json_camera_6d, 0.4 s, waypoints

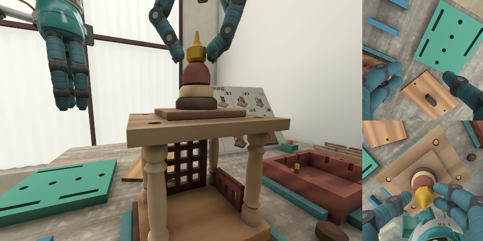R 19 -95 171, 0 99 14, 97 3 -23, 29, tips 0 -24 145, 12 23 146, -12 23 147. L -194 -36 227, 0 99 14, -68 -10 72, 55, tips 0 36 145, 12 -35 147, -12 -35 147. Base. Camera 197, 0 -99 -14
{"right": {"position": [0.019, -0.095, 0.171], "rotation": [0.228, -0.135, 0.964, 0.974, 0.028, -0.227], "gripper": 0.029, "thumb": [0.000, -0.024, 0.145], "index": [0.012, 0.023, 0.146], "middle": [-0.012, 0.023, 0.147]}, "left": {"position": [-0.194, -0.036, 0.227], "rotation": [-0.729, 0.094, -0.678, -0.684, -0.103, 0.722], "gripper": 0.055, "thumb": [0.000, 0.036, 0.145], "index": [0.012, -0.035, 0.147], "middle": [-0.012, -0.035, 0.147]}, "base": [0.000, 0.000, 0.000]}

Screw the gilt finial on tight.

{"right": {"position": [0.019, -0.096, 0.170], "rotation": [0.225, -0.135, 0.965, 0.974, 0.028, -0.223], "gripper": 0.020, "thumb": [0.000, -0.020, 0.145], "index": [0.012, 0.014, 0.146], "middle": [-0.012, 0.018, 0.147]}, "left": {"position": [-0.194, -0.037, 0.227], "rotation": [-0.729, 0.095, -0.678, -0.684, -0.105, 0.722], "gripper": 0.055, "thumb": [0.000, 0.037, 0.145], "index": [0.012, -0.036, 0.147], "middle": [-0.012, -0.036, 0.147]}, "base": [0.000, 0.000, 0.000]}
